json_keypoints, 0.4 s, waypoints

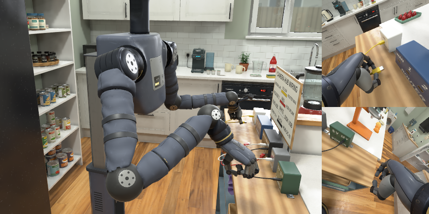R 450 -164 138, 0 0 -100, 100 0 0, 4, tips 18 33 106, 18 61 108, 6 43 74, -10 40 66, -22 39 59. L 421 629 31, 33 5 -94, 15 -99 0, 4, tips 18 -33 107, 18 -59 108, 6 -45 63, -10 -43 56, -22 -42 51. Base. Camera 452 -962 607, -30 91 -30, 95 32 1
{"right": {"points": [449.8, -164.2, 258.1, 437.9, -164.3, 138.1, 461.8, -164.4, 138.1], "thumb": [17.6, 33.2, 106.1], "index": [18.3, 60.9, 107.5], "middle": [6.2, 43.3, 74.1], "ring": [-9.7, 40.5, 65.6], "little": [-21.6, 39.4, 59.5]}, "left": {"points": [380.5, 623.0, 144.1, 422.4, 616.9, 31.2, 418.9, 640.3, 31.1], "thumb": [18.1, -33.2, 106.6], "index": [18.2, -58.7, 108.3], "middle": [6.4, -44.9, 62.7], "ring": [-9.8, -43.3, 55.6], "little": [-21.6, -41.5, 50.9]}, "base": [0.0, 0.0, 0.000]}

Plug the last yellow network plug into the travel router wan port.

{"right": {"points": [450.4, -164.2, 257.9, 438.5, -164.2, 137.9, 462.4, -164.3, 137.9], "thumb": [18.1, 32.9, 106.1], "index": [17.8, 61.3, 108.1], "middle": [6.2, 43.3, 74.0], "ring": [-9.7, 40.5, 65.7], "little": [-21.4, 39.2, 59.0]}, "left": {"points": [418.8, 627.5, 144.2, 460.6, 624.8, 31.3, 458.1, 644.6, 31.6], "thumb": [19.1, -45.3, 100.5], "index": [20.6, -46.4, 100.2], "middle": [6.4, -44.7, 61.9], "ring": [-9.9, -43.5, 55.1], "little": [-21.2, -41.5, 51.1]}}
